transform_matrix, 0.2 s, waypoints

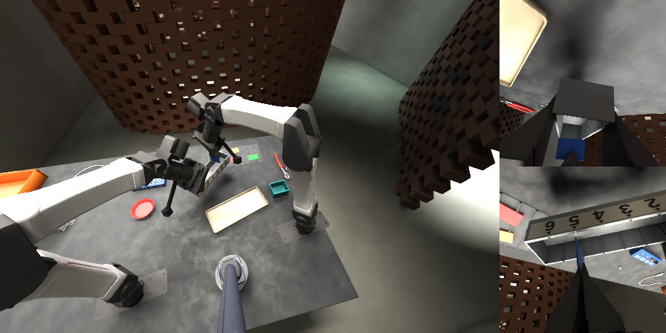R 395 -49 150, 34 31 -89, -64 77 2, 0. L 310 48 97, 34 -43 -84, 78 63 0, 56. Camera -88 -26 641, 60 -22 -77, -34 -94 0
right matrix: -0.687 -0.642 0.341 0.395 -0.565 0.767 0.306 -0.049 -0.457 0.018 -0.889 0.150; gripper: 0.000
left matrix: -0.527 0.778 0.344 0.310 0.651 0.629 -0.426 0.048 -0.547 -0.001 -0.837 0.097; gripper: 0.056

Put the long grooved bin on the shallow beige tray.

right matrix: -0.693 -0.644 0.322 0.395 -0.569 0.764 0.303 -0.047 -0.441 0.027 -0.897 0.143
left matrix: -0.535 0.773 0.340 0.309 0.649 0.634 -0.420 0.049 -0.541 -0.003 -0.841 0.096; gripper: 0.046
